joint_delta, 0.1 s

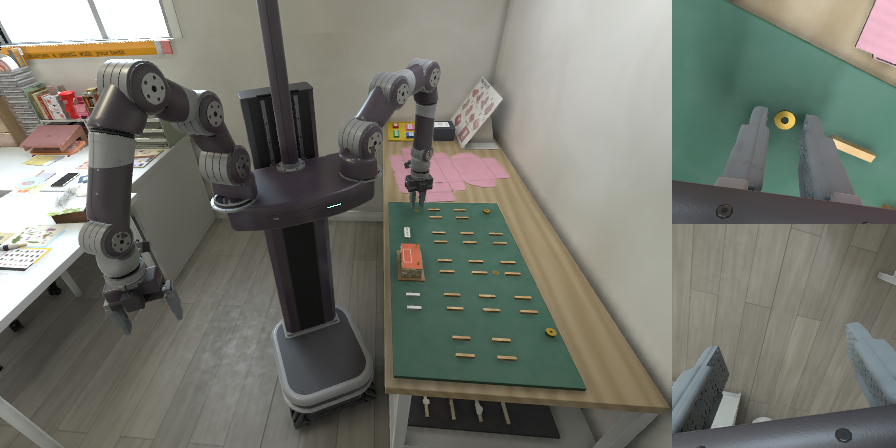R joints 38 18 26 104 0 32 -38, 340 -410 1034, 0 0 -100, 0 100 0, 94. L joints 115 50 24 104 -7 1 -118, -76 483 845, 0 0 -100, 18 98 0, 27. Torso joints 804. Base. Camera 931 -165 1621, -77 23 -59, 33 94 -5

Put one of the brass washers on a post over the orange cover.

L494509521473496496510500 B500500500
